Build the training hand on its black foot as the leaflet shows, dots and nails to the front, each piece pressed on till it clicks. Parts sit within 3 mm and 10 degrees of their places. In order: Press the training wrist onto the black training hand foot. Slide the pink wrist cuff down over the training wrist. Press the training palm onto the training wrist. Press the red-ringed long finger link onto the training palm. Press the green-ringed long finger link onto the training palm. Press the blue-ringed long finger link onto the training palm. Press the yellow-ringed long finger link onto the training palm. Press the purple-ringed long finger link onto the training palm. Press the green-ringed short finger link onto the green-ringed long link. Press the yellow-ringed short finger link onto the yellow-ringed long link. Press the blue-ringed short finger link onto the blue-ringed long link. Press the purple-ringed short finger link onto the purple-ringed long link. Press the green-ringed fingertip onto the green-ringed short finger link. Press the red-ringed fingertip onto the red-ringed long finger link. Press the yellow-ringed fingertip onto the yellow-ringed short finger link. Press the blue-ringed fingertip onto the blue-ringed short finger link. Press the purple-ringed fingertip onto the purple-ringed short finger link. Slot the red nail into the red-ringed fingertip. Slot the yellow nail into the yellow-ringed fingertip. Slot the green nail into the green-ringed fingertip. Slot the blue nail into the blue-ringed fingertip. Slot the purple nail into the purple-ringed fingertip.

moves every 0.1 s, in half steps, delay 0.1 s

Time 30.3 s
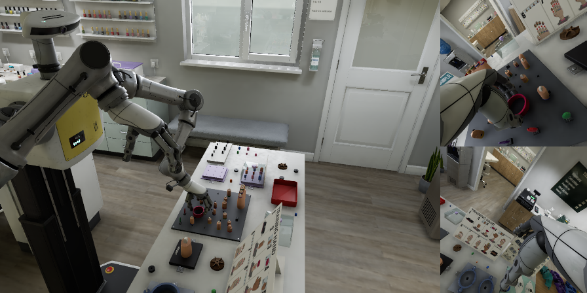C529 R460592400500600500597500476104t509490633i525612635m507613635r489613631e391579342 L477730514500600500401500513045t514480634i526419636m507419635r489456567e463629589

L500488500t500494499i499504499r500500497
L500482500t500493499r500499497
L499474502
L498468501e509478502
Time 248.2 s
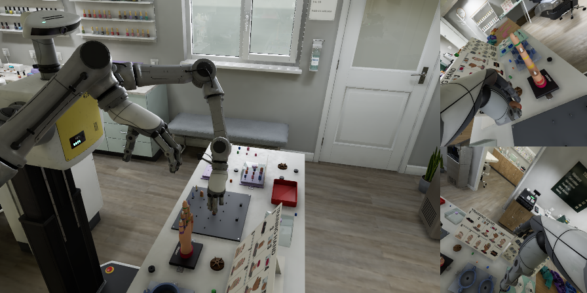C529 R460592401500600500597500476104t509490633i525612635m507613635r489613631e391578342 L494696481500600503503497600012t516466634i526440635m506436635r489454562e480587567

L470478487499432498500t499493498e503456466
L470480489501432498500t499493499
L469484492501432496500t498493499e505492464
L468486490501432496500t498493499e506520476
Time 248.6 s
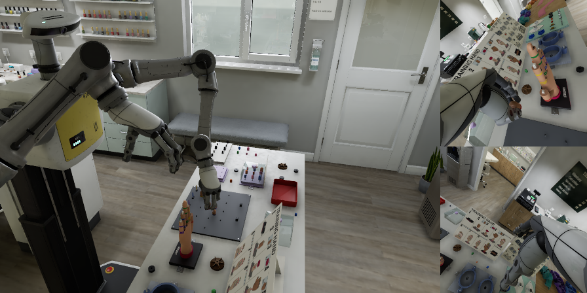C529 R460592400500600500597500476104t509490633i525612635m507613635r489613631e391578342 L488691478499600503455497589013t516467634i526440635m506436635r489454562e481577561

L464490491503430495500t498493498e507548481
L464492489503430497500t498493498e508546459
L462496489503430497500t498493498e508538438
L463498485503430495500t498493498e508534421
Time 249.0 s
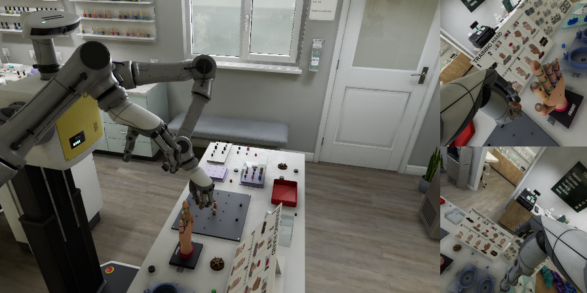C529 R460592401500600500597500476104t509490633i525612635m507613635r489613631e391578342 L481689476499600503414498552012t516467634i526440635m506436635r489454562e482585553

L462500483503430495500t498493498e504540414
L465500485503434495500t498493498e499538418
L465500486503440495500t498493498e495538427
L473500491501456498500t498493498e496528445
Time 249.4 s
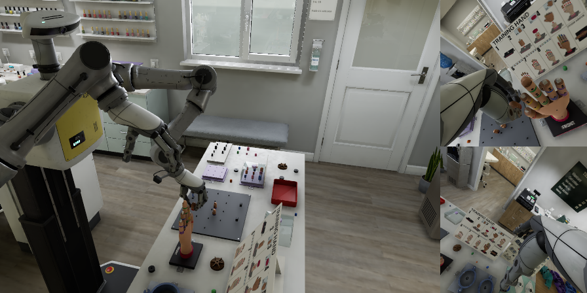C529 R460592400500600500597500476104t509490633i525612635m507613635r489613631e391578342 L475689473500600504401499511012t516467634i526440635m506436635r489454562e483590541

L484500496501476498500t498493498
L494500500502490499500t498493498
Lt498493498
Lt498493498
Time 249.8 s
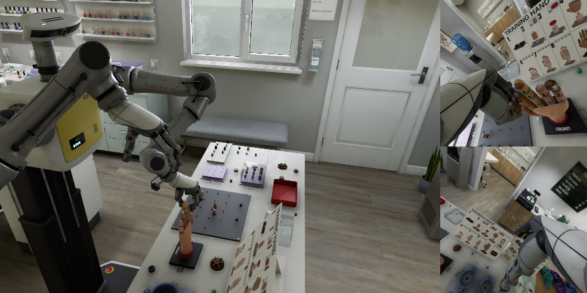C529 R460592400500600500597500476104t509490633i525612635m507613635r489613631e391579342 L472688471500600505401501489012t516467634i526440635m506436635r489454562e482594533

Lt498493498
Lt498493498
Lt498493498
Lt498493498
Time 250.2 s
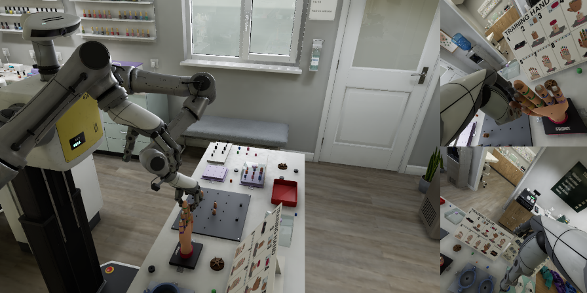C529 R460592400500600500597500476104t509490633i525612635m507613635r489613631e391579342 L472689471500600505401501489012t516467634i526440635m506436635r489454562e482594533

L501500502t498493498
Lt498493498
Lt498493498
Lt498493498
Lt498493498
Lt498493498
Lt498493498
Lt497493498
Lt497493498
Lt497493498
Lt497493498
Lt497493498
Lt497493498
Lt497493498
L500500500500502500500t497493498
L502502499500504500500t497493498
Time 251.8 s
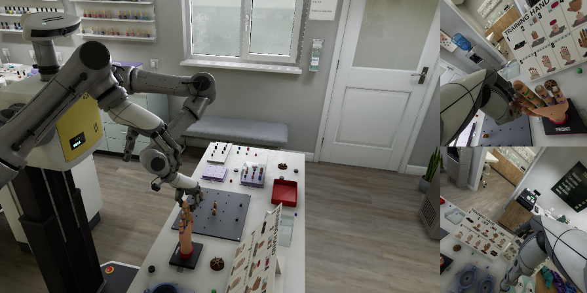C529 R460592400500600500597500476104t509490633i525612635m507613635r489613631e391579342 L472689471500600505401501490012t516467634i526440635m506436635r489454562e482594533

L502502499498504501500t497493498
L502500501t497493498
L501500502t497493498
Lt497493498
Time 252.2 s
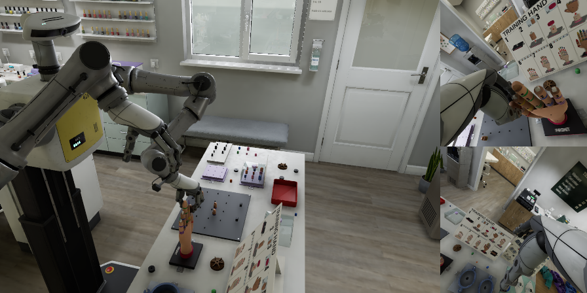C529 R460592400500600500597500476104t509490633i525612635m507613635r489613631e391579342 L473689471500600505400500491012t516467634i526440635m506436635r489454562e482594534

Lt497493498
Lt497493498
Lt497493498
Lt497493498
Lt497493498
Lt497493498
Lt497493498
Lt497493498
Lt497493498
Lt497493498
L499498502499502498500t497493498
L499500502t497493498
L499504502t497493498
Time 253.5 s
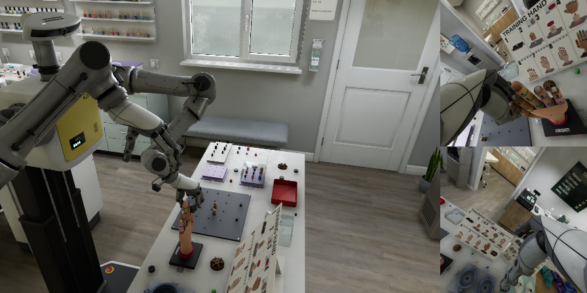C529 R460592400500600500597500476104t509490633i525612635m507613635r489613631e391579342 L473689471501600504400501492012t516467634i526440635m506436635r489454562e482595534

L499508502t497493498
L497510503t497493498
L497508503t497493498
L499504502t497493498
